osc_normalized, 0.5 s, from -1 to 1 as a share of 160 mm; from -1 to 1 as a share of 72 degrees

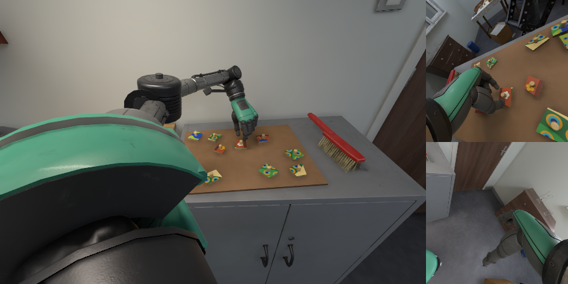R 320 -300 1205, 0 0 -100, 100 0 0, 96, tips 15 -12 123, 21 106 124, 4 106 125, -13 107 122, -28 104 102. L 430 526 954, 0 -1 -100, 9 100 -1, 15, tips 15 -26 124, 15 -68 125, 7 -43 74, -10 -40 66, -21 -39 60. Base. Head 60 35. Camera 79 77 1358, 36 71 -60, 86 -50 -7

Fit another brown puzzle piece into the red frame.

[0.000, 0.000, 0.000, 0.000, 0.000, 0.000, -1.00, 0.000, 0.000, 0.000, 0.000, 0.000, 0.000, 0.000, 0.000, 0.000, 0.000, 0.000, 0.000, 0.000, 0.000, 0.000, 0.001, -0.004, -0.129, 0.000, 0.000, 0.000, 0.88, 0.000, -0.039, -0.002, 0.002, 0.055, -0.001, 0.000, 0.000, 0.000, 0.000, 0.000, 0.000, 0.000, 0.000, 0.000, 0.000, 0.000, 0.000, 0.000, 0.000]
